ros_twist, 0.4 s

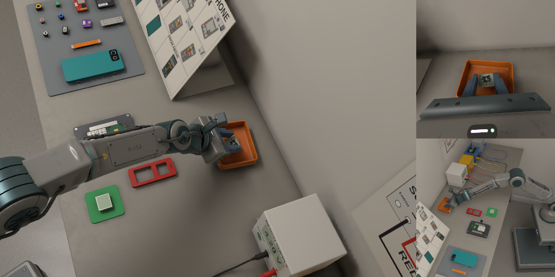R 856 -63 35, 75 -19 -63, -25 -97 -1, 35. Base. Camera 422 -360 975, 36 32 -88, 77 -63 9

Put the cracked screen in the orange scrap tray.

twist: {linear: {x: 0.000, y: -0.001, z: -0.036}, angular: {x: 0.02, y: 0.00, z: -0.02}}
gripper: {position: 0.047}
cmd_vel: {linear: {x: 0.000, y: 0.000}, angular: {z: 0.000}}
